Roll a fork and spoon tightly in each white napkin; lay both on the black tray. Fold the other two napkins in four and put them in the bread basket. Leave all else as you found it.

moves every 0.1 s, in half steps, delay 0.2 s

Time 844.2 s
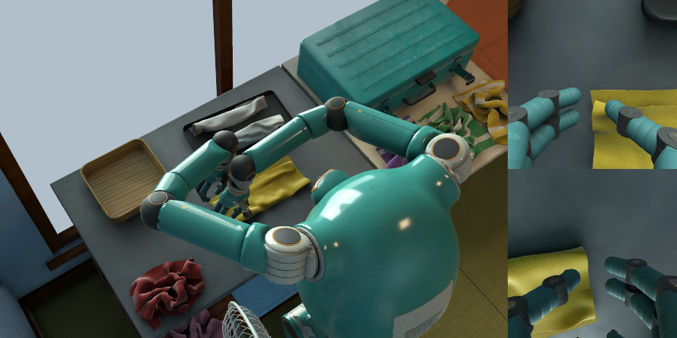C558 R493908465482598489416479449022t500480646i512519646m488519647e566840508 L480909483482598489584521551022t500521646i512481646m488481646e453832428

R490520497 L498518500
R494518500 L498518500
R498520500 L500520500
R500518500 L500520498
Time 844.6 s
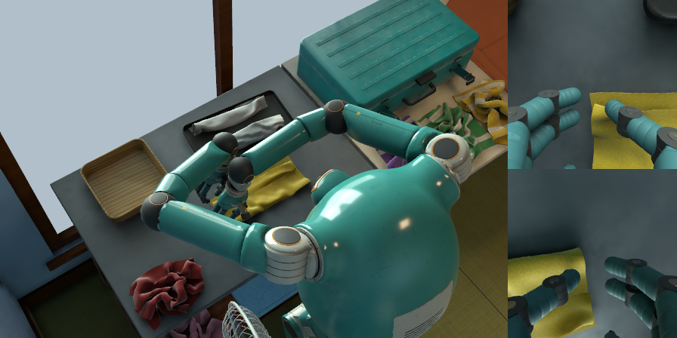C558 R491911465483598489416479449022t500480646i512519646m488519647e565842507 L480912483482598489584521551022t500521646i512481646m488481646e454833428

R500512498 L500512498
hold
Lt500500499
hold
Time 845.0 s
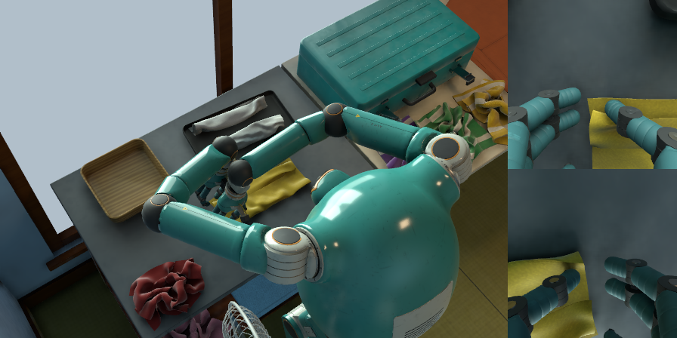C558 R491914465482598489416479449022t500480646i512519646m488519647e565844506 L480915483482598489584521551022t500520646i512481646m488481646e454835428

hold
L500502500
R500500502500502500500
R500502502 L500502500
hold
R500502498 L500502500t500500501
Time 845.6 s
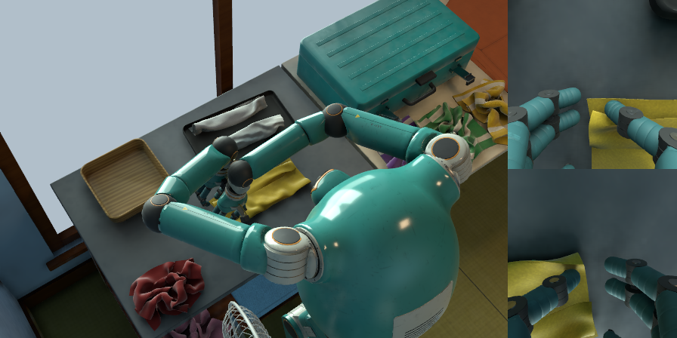C558 R491915465482598489416479450022t500480646i512519646m488519647e565844505 L480915483482598489584521551022t500520645i512481646m488481646e454835428

R500502498 L500502500502500502500
hold
R500502500
R502502498
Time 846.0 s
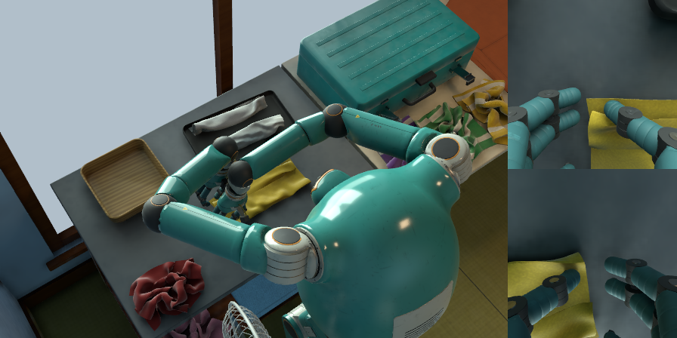C558 R491915464482598489416479450022t500480646i512519646m488519647e565844505 L480915483482598490584521551021t500519645i512481646m488481646e454835428

R502502496
R502504494 Lt500502501
R503502492 L498500500
R505502490t500499500
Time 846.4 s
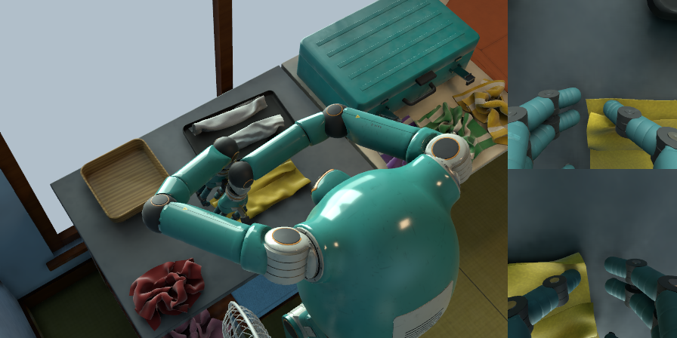C558 R492915464482598489416479450022t500480646i512519646m488519647e566844505 L480915483482598490584521551021t500519645i512481646m488481646e454835428

R507502490 L500502500
R507502490t500498500 Lt500502500
R507502488 L500500500
R507502485 Lt500503500
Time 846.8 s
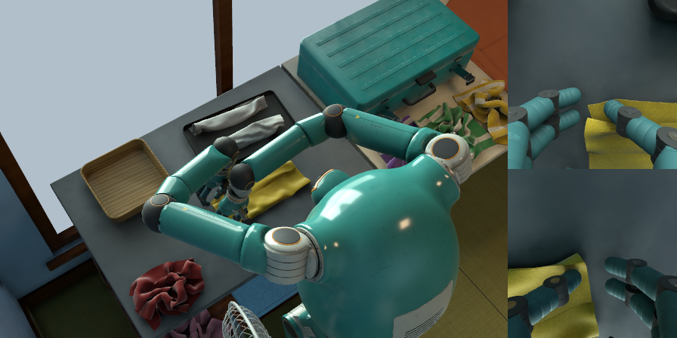C558 R492915463482598489416479450021t500481645i512519646m488519647e566845505 L480915483482598490584521551021t500519646i512481646m488481646e454835428

R507502487 L498500502
R505502492t500497501
hold
Rt500497502 Lt500501501
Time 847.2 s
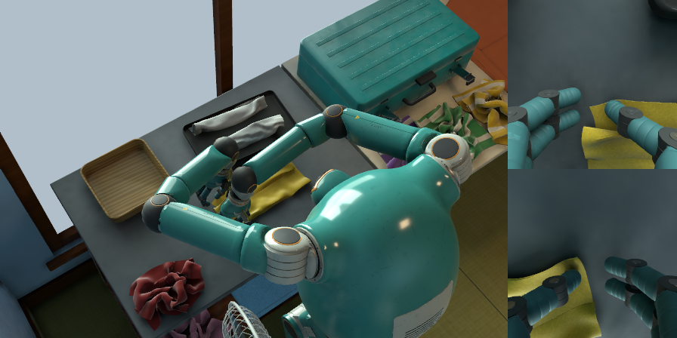C558 R494915460482598489416479450021t500481645i512519646m488519647e566845505 L480915483482598490584521551022t500521645i512481646m488481646e454835428

hold
hold
R502478500t500496501 L500482500498500498500
R504458502500498500500t500496501 L500462500498498498500
R509450509502490500500t500499500 L500454502500490498500t500499500
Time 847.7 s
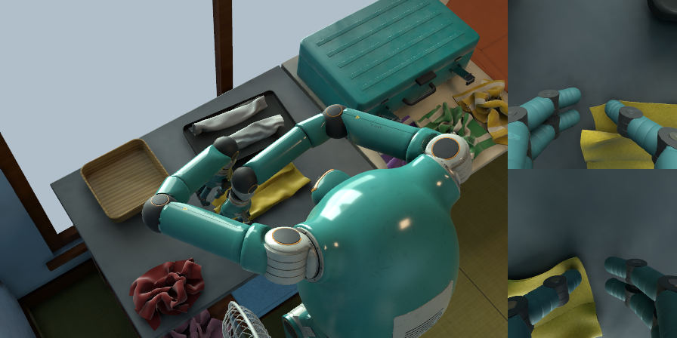C558 R494915460483598489416479450022t500480646i512519646m488519647e566845505 L480915483482598490584521551022t500521646i512481646m488481646e454835428

R521460516502480498500t500502499 L500460498502480496500
R538468529502472496500 L504468496502472496500
R557478539502468494500 L506474496502468496500
R569484545504466494500t500501500 L508482495504466494500
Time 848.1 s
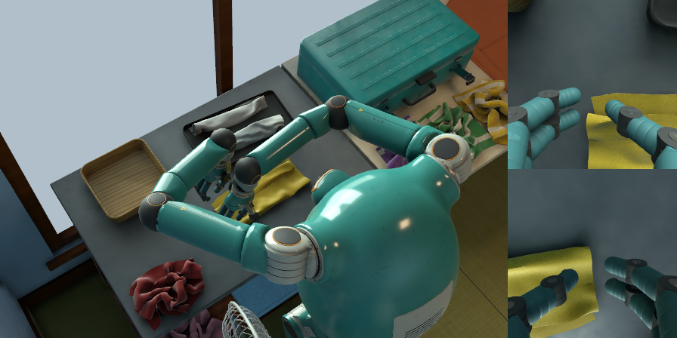C558 R497905462484598489422480441024t500479646i512519646m488519647e567840509 L480906483485598489579518559022t500521646i512481646m488481646e453831427

R571490546504466494500 L510488495504464494500
R563496541504466496500e543482541 L511494491504466496500
R555498536504466496500 L511498491504466498500
R548500534504466496500 L511500489504466498500
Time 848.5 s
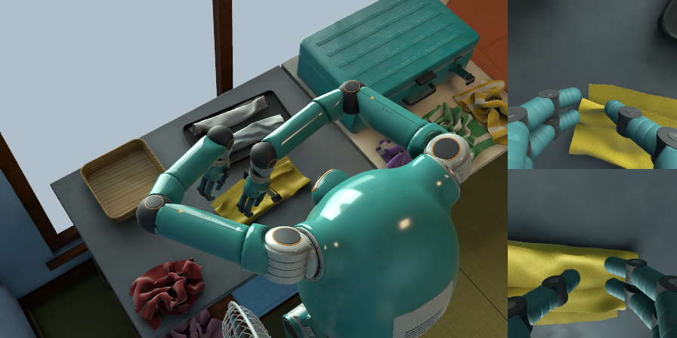C558 R512902472490599489438485423022t500480645i512519646m488519647e576837520 L482902482491599489561514578022t500520646i512481646m488481646e452830424

R546500534504466498500 L513500489504466498500
R546502534504464498500 L515502485504466498500
R544502531504464498500 L515502483504466498500
R542502529504466496500 L515502483504466498500
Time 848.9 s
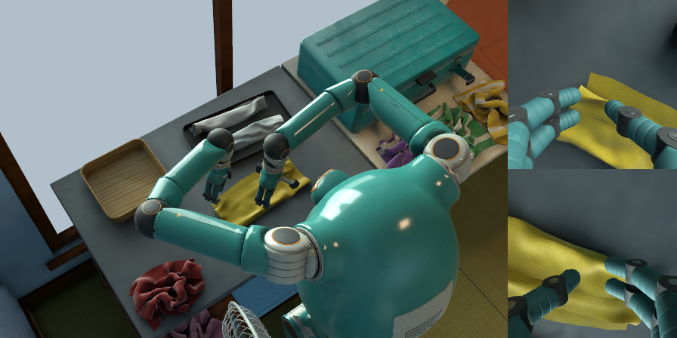C558 R523902479494599490460488409022t500480645i512519646m488519647e585834526 L485902479495599490540511591022t500520646i512481646m488481646e451831422

R540502529504466496500 L515502483504466498500
R538502529504466498500 L517502481504466498500
R536500529504466498500 L517500481504466498500
R534502529504466498500 L516502481504466498500
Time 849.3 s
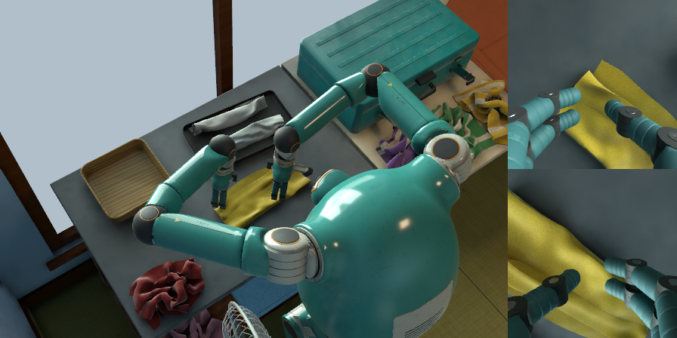C558 R532902486498600492485492402022t500480645i512519646m488519647e592832531 L489902476498600492516508598022t500520646i512481646m488481646e450832418

R532502527504466498500 L516502481504466498500
R530504524504466500500 L516504481502466498500
R530506522502466500500 L516506481502464500500
R528508522502466500500 L516510481502464500500
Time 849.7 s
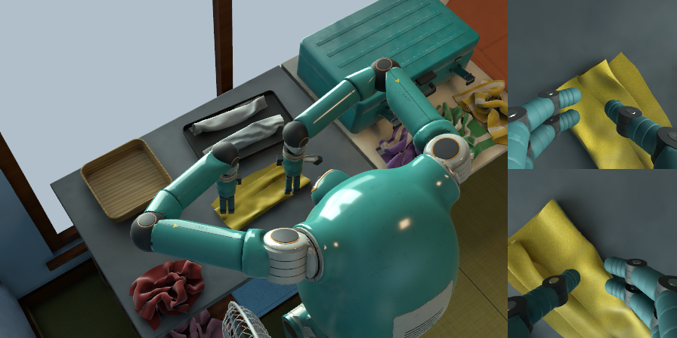C558 R539903491501600495510495401022t500480645i512519646m488519647e598829534 L492903472501600495490505599022t500520646i512481646m488481646e449833414

R526510522502466500500e525490508 L518512479502466500500e499504490
R524512522502466500500e523490508 L518512477502466500500
R523512520502466500500 L516512477502466500500
R519512516500472500500 L513512483500472500500
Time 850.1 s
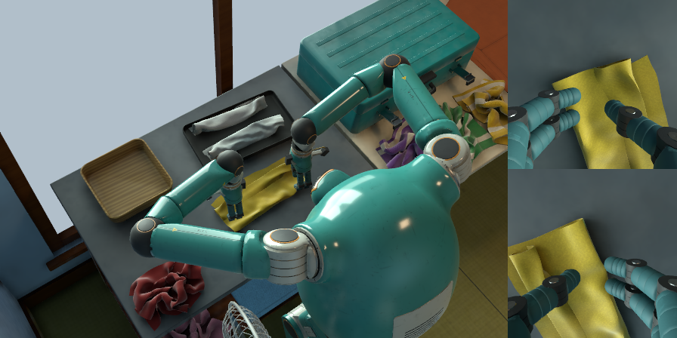C558 R545905496501600496535496406022t500480645i512519646m488519647e604828536 L496905467502600497465503594022t500520646i512481646m488481646e449835412

R513508511500480500500 L511506489500482500500
R506504506 L506502494500490500500
hold
hold
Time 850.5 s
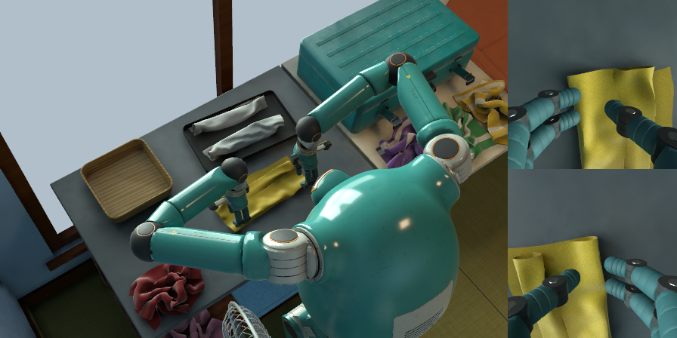C558 R549907499502600497552496415022t500480645i512519646m488519647e608827537 L499906464502600498449503586022t500520646i512481646m488481646e449837410

hold
R491498513496500498500 L491500511494502498500
R480496531490500495500 L482498525488502493500
R471496544485500491500 L475498538485500491500
R466498552481500488500 L469500544481500488500
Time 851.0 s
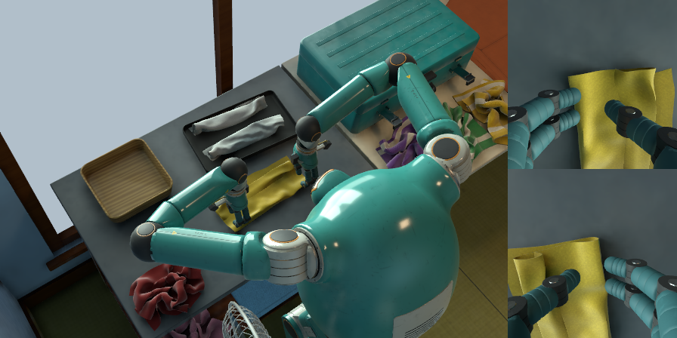C558 R548907500503600496552495414022t500480645i512519646m488519647e608827537 L498907465503600496448505585022t500520646i512481646m488481646e449837410

R461502557481500486500 L466502548479502486500
R461506559481500488500 L466506550479502486500
R466518550481500488500 L471518542481500488500
R475530536483500491500 L478528530483500491500
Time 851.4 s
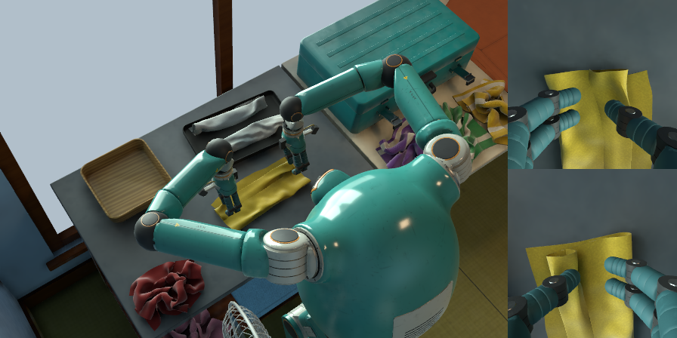C558 R541906511511598483550480416022t500480645i512519646m488519647e604829536 L492906473511598483450521584022t500520646i512481646m488481646e451837418

R488536519488500493500 L489534515490500495500
R498534506 L496532506
R500520500 L500520500
R500508500
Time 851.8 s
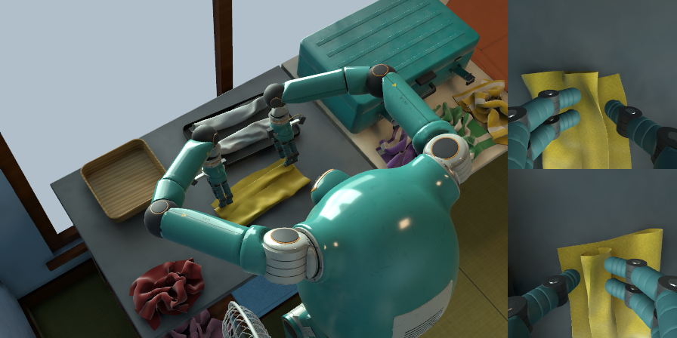C558 R536912518518594470549465420022t500480645i512519646m488519647e596835532 L487912480518594471452534581022t500520646i512481646m488481646e455841427

R500500502502500502500 L500500500500500500500
R500500500
hold
R500500498
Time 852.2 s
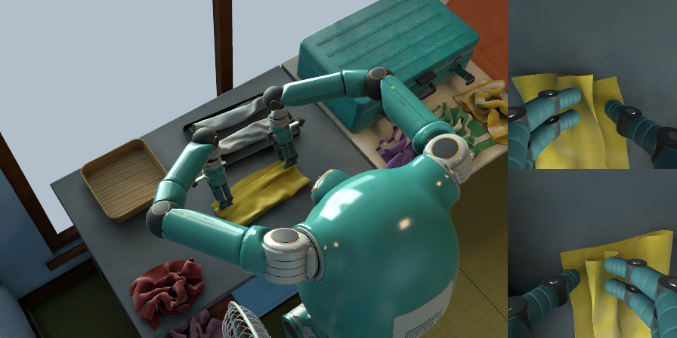C558 R536914519518594471549466420022t500480645i512519646m488519647e596837532 L487914480518594471452534581022t500520646i512481646m488481646e456842427

R504500494e500492502 L504500494
R507500488 L507500488
R512500481 L512500481
R516502477 L514500477
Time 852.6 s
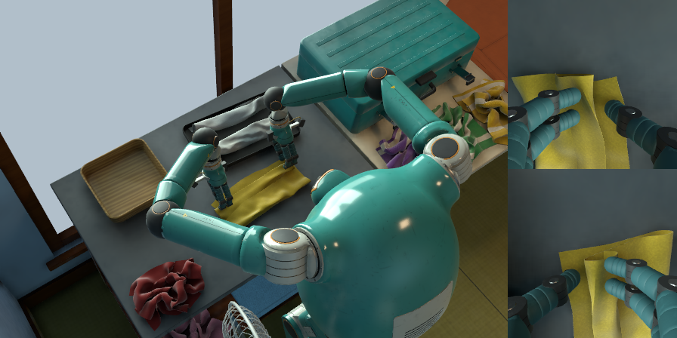C558 R536914518517594471549466419022t500480645i512519646m488519647e596836532 L487914480518594471452534581022t500520646i512481646m488481646e456842427

R516500475 L516500475
R514500475 L514500475
R514500475 L514500477
R514500475498500498500 L514500477500498500500
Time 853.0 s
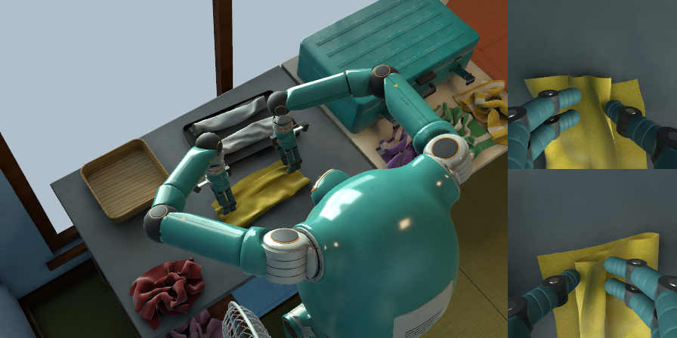C558 R539914513517594471549467419022t500480645i512519646m488519647e599835533 L490914475518594471452534581022t500520646i512481646m488481646e454842424

R516500475 L516500477
R516500475 L514500477
R512500481 L512500481
R507502487 L509500487
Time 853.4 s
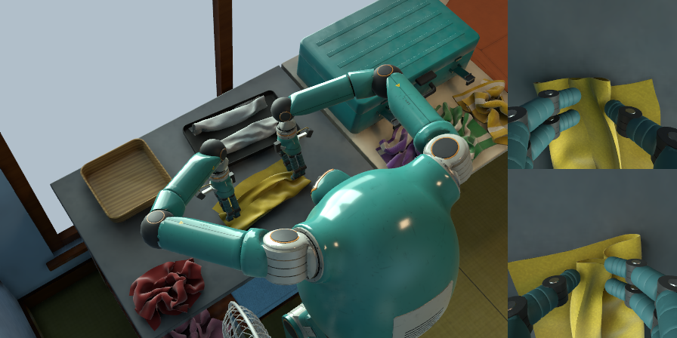C558 R542914509518594471549466420022t500480645i512519646m488519647e601836534 L493914471518594471451534580022t500520646i512481646m488481646e453842420

R505502492
L500500498
hold
hold
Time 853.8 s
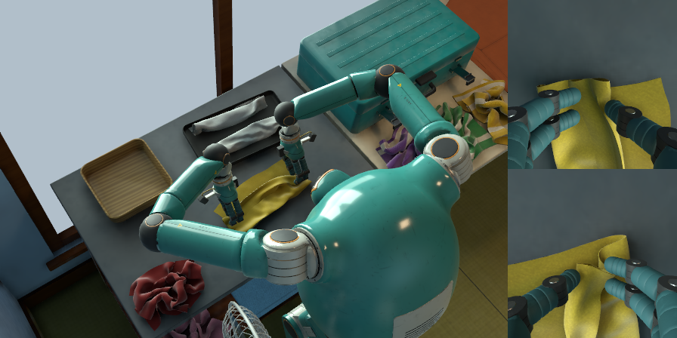C558 R544914505518594471549466420022t500480645i512519646m488519647e603836534 L495914467518594471451534580022t500520646i512481646m488481646e452842418

R495492508504500502500 L495492508502500502500
R489484517508500505500 L491486517506500504500
R484480529513500509500 L484482527513500509500
R481482535519500512500e502470506 L482484531519500512500
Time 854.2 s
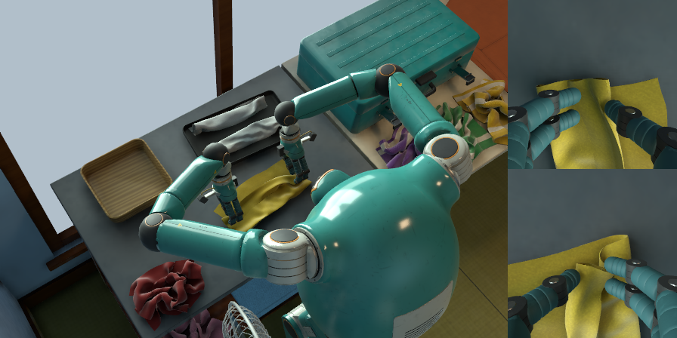C558 R544913506517595472549468419022t500480645i512519646m488519647e603836534 L494913468517595472451533581022t500520646i512481646m488481646e452842419

R479482536525500516500 L479484535523500516500
R479486536527500516500 L477486534527500516500
R484492531523500514500 L480492531523500514500
R488496523517500509500 L486496523517500511500
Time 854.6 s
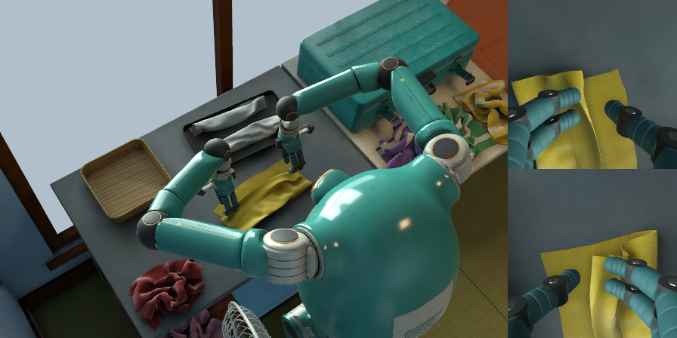C558 R539910513508599487551485415022t500480645i512519646m488519647e603830536 L490910475508599486448516584022t500520646i512481646m488481646e451839418

R493500512510500507500 L493498512
R498500504
L500500500
hold
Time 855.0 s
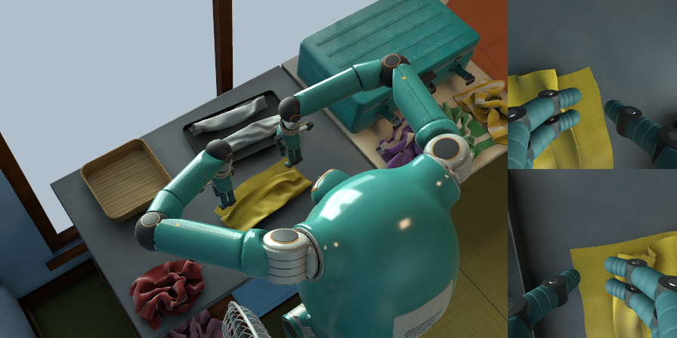C558 R537909518501600498552497415022t500480645i512519646m488519647e604828536 L487909479501600497448504585022t500520646i512481646m488481646e451838417

L500502500t500498499i500499500
R498506502 L500506498502494500500t500495499i500502500m500502500
R496512502 L502512494502488500500t500499499i500501500
R496518502500500498500 L503518492500484500500t500496499i500502500
R496522502 L503524492500482500500t500501500
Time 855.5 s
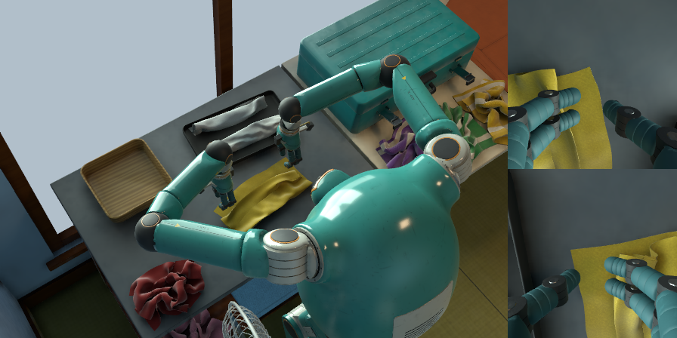C558 R537910518501600497552497415022t500480645i512519646m488519647e604828536 L488910479501600497445503584019t500518645i512482646m488481646e451838417

R498524500 L505524492500486498500
R500520498 L507520492i500500501
R504514494 L507514492
R505508492 L507508490
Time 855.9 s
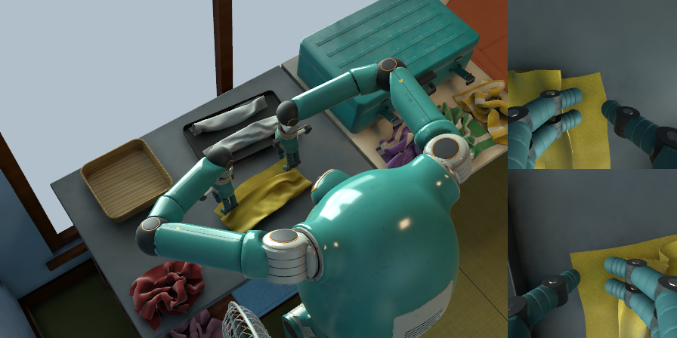C558 R536914518502600498552497415022t500480645i512519646m488519647e603831535 L488914477502600497437503577018t500518645i512483646m488483646e451841415

L504502494
R502500498
hold
hold
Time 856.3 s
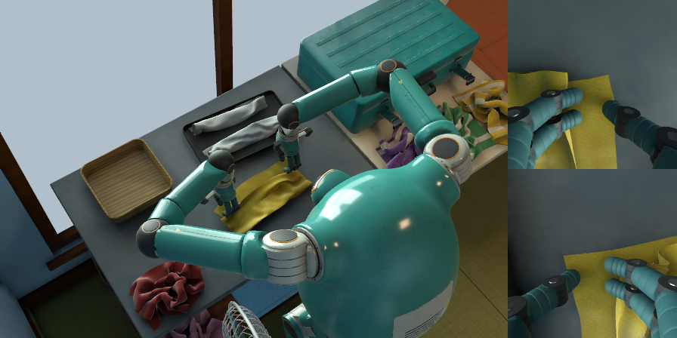C558 R537916517502600498552497415022t500480645i512519646m488519647e603832535 L489916476502600498437503577018t500518645i512483647m488483646e451842414

hold
R500502500 L500502500
R500504500 L500504500
R500506500 L500506498
R500508500 L500506498
R500508500 Li500500499
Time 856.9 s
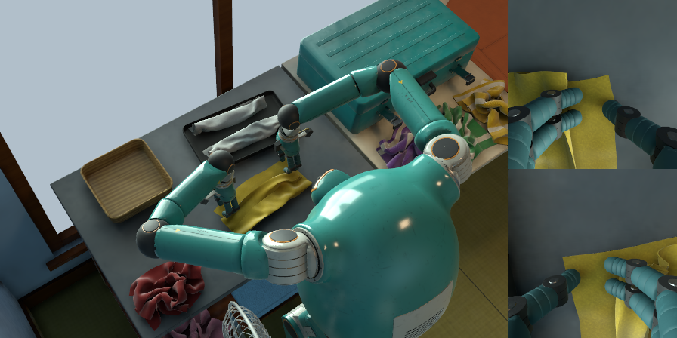C558 R537916517502600498552497415022t500480645i512519646m488519647e603832535 L489916476502600498437503577018t500518645i512483647m488483646e451842414

L500506500500500500500
Rt500498501 Lt500501501
hold
L500506498
hold
Rt500502501i500496500m500495500 Lt500497501i500503501m500503501
Rt500503501 Lt500496500i500504500m500504500
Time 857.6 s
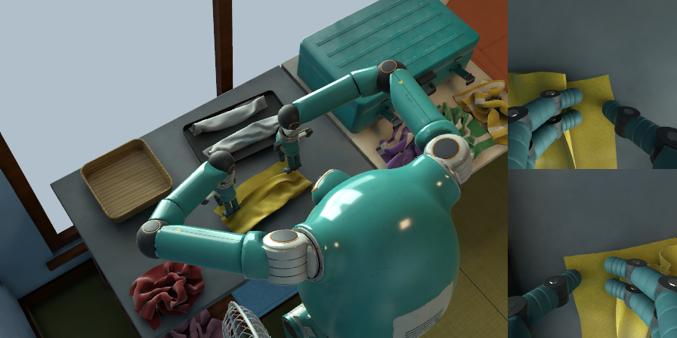C558 R537916517502600498552498414021t500481645i512519646m488519647e603832535 L490916476502600498437503578018t500518645i512483646m488483646e451842414

R500506498t500504501i500496500m500495500 L500504498t500496500m500505500
R502504498t500504500i500495500m500494500 Lt500495500i500505500m500506500
Rt500504500m500495500 Lt500495500i500505500
Rt500504500i500495500m500494500 Lm500505500
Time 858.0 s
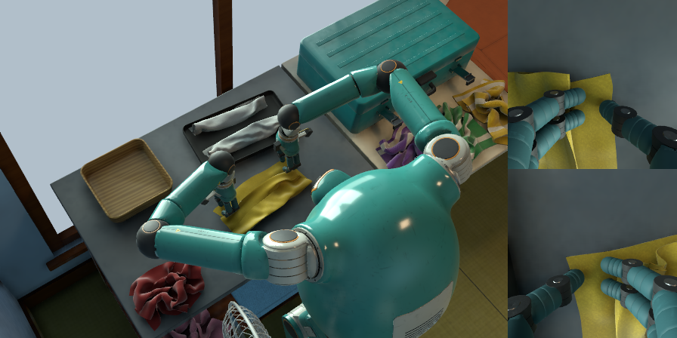C558 R537916517501600498552498414014t500484645i512516646m488515647e603832535 L490916476502600498437503578011t500515645i512486646m488486647e451842414

Rt500504500i500495500m500494499 Lt500495500i500505500m500505500
R500506500t500504500i500495500m500494499 Lt500495500i500505500m500506500
Rt500504500i500495500m500494499 Lt500495500i500505500m500506500
Rt500504500i500495500m500495500 Lt500494500i500505500m500506500
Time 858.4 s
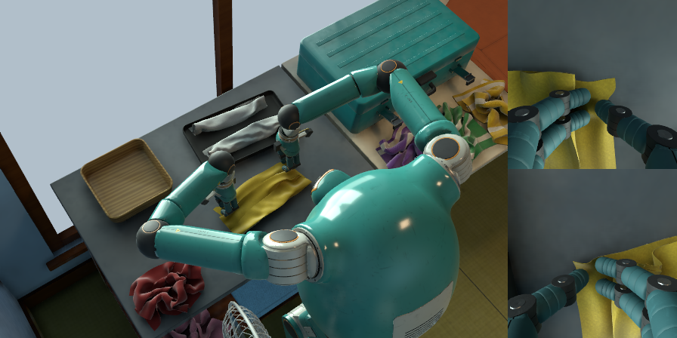C558 R537916517502600498552497415004t500489645i512510647m488509647e603832535 L490916476502600498437503578003t500511646i512491647m488491647e451842414

Rt500504500i500495500m500496500 Lt500494499i500505500m500507499
Rt500504500i500495500m500496500 Lt500498499i500505500m500502499
Rt500504500i500495500m500496500 Lt500493497i500504498m500507497
Rt500504500i500494500 L500506500t500483491i500511494m500515493
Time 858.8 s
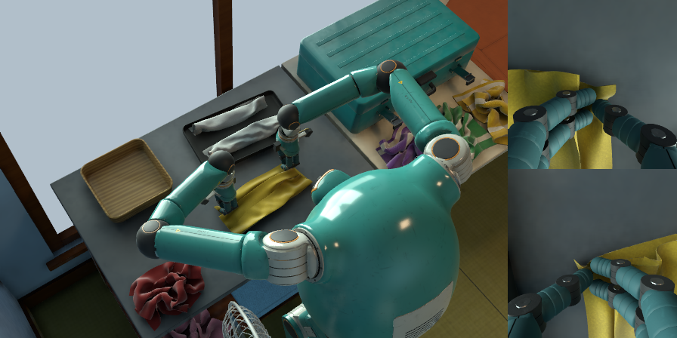C558 R537916517502600498552497415000t500492645i512506647m488504647e603832535 L490916476502600498437503578000t500508647i512496647m488493648e451842414

Rt500505500 L500504500t500474485i500516490m500522489
Rt500502499i500498499m500498499 Lt500473483i500517490m500524487
Rt500511494i500490495m500490495
R502506500t500521488i500482491m500482491 L498506500t500475485
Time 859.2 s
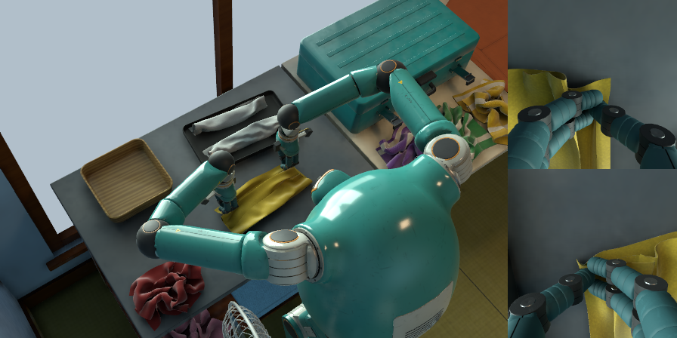C558 R537916517502600498552497415000t500494646i512504648m488503647e603832535 L490916476502600498437503578000t500505645i512501644m488494647e451842414

Rt500526484i500478488m500478488 Lm500523488
L498504498
R500504502
R500506502
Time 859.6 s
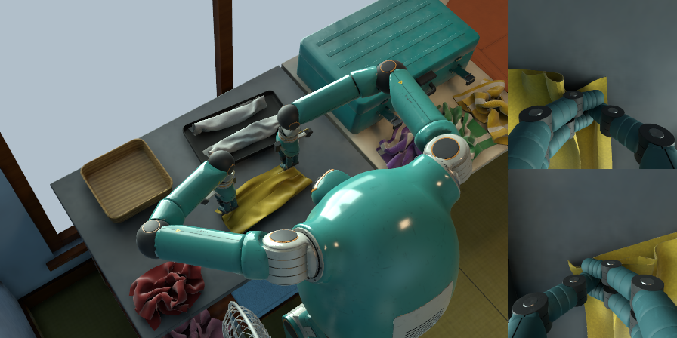C558 R537916517502600498552497415000t500499644i512498645m488500646e603832535 L490916476502600498437503578000t500504645i512502644m488494647e451842414

L500506500t500476485
R502506500
hold
hold
hold
R500508502
hold
R502506500
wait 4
L498504500
hold
hold
hold
R502494502 L500494500500500502500
R502482502 L498482500
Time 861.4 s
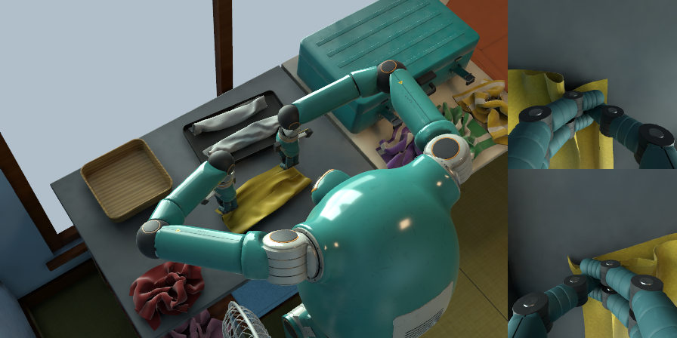C558 R537916517502600498552497415000t500499644i512497645m488498645e603832535 L490916476503600498437503578000t500504645i512502644m488494647e451842414

R502466502 L496468504500502502500
R502458498 L496460506500504500500
R504458496 L493458508498508500500
R506460494 L491460511498510500500
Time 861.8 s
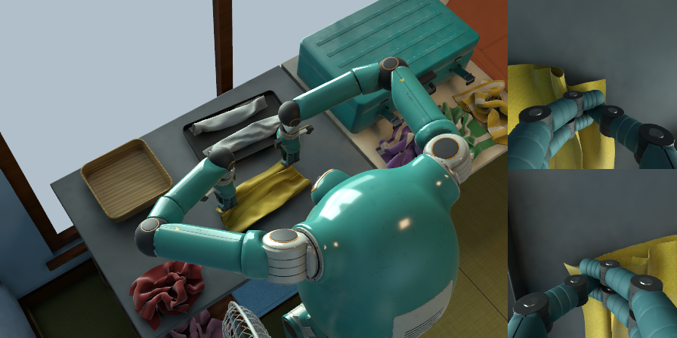C558 R537911517502600498552497415000t500499644i512497645m488498646e604830536 L489911477501600498438502578000t500504645i512502644m488494647e450840414

R508468495 L491468513500510500500
R506478494 L493478510
R502488496 L496488506500504500500
hold
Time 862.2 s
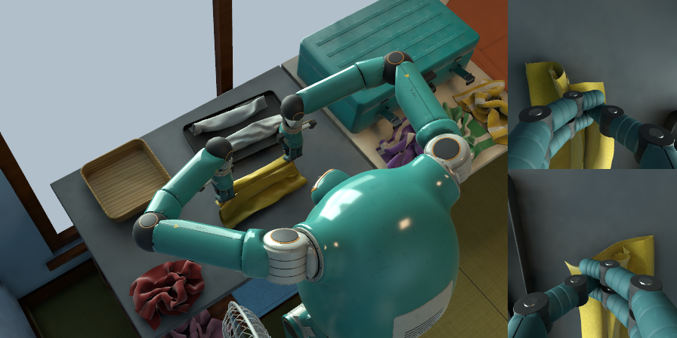C558 R539904516502600498552497415000t500499644i512497645m488498646e606825537 L487903479501600498443502582000t500504645i512502644m488494647e450836416

R500502500
hold
Li500513492
hold
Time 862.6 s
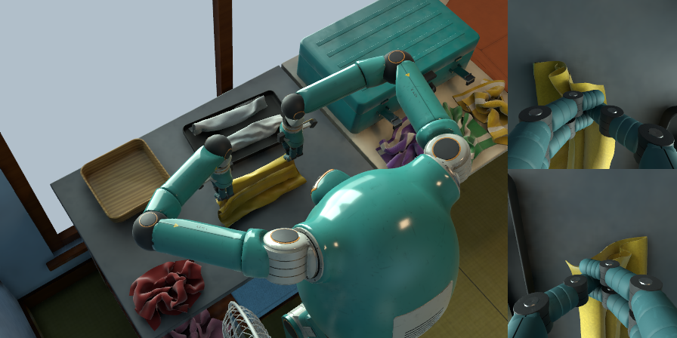C558 R539902516502600498552497415000t500499644i512497644m488498646e606825537 L487902479501600498444503583000t500504645i512502644m488494647e450835416

L500502498
R500502500 L500504498
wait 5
R504478498502500502500 L500476502502502500500
R506454494504500502500 L500454502504502502500
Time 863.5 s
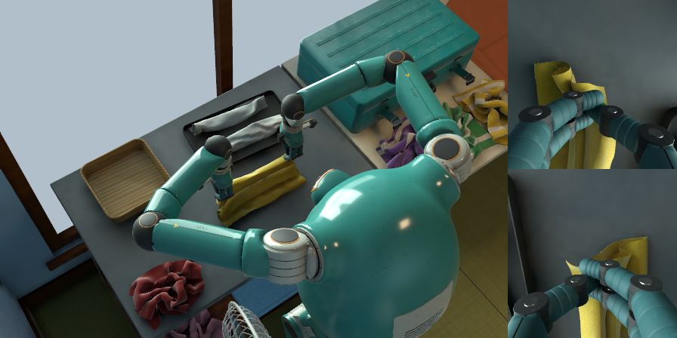C558 R539903516502600498552497415000t500499644i512497644m488498646e606825537 L487903479501600498444503583000t500503645i512502644m488494647e450835416

R506442494504500502500 L498442504504504504500
R504446496504500502500 L500446502504504502500
R502444498504500502500e508460503 L500444504504504502500
R502442498506500502500 L498444502504504502500
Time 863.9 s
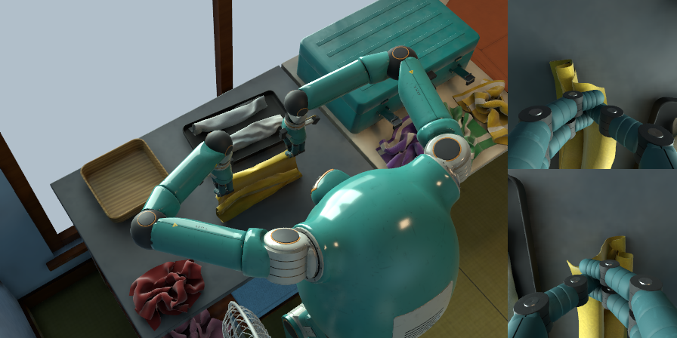C558 R540895515500600500552500414000t500499644i512497644m488498646e608820538 L487895480500600500445500584000t500503645i512502644m488494647e449831415

R502442500506500504500 L498442504506504502500
R500442500508500505500 L498440504510502505500
R500440502510500505500 L498438504510500507500
R498440502510500505500 L498440502510500507500
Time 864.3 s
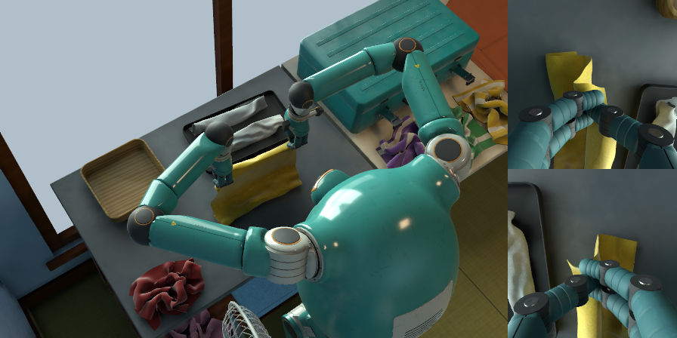C558 R540883515497600504552505415000t500499644i512497644m488498646e610812538 L486883480498600504448496585000t500503645i512502644m488494647e448825415

R498442504510500505500 L498442504510500507500
R498442506510500507500 L498442504510500505500
R498444506510500507500 L498444504510500505500e500466494
R498448506510500505500 L498446504510500507500
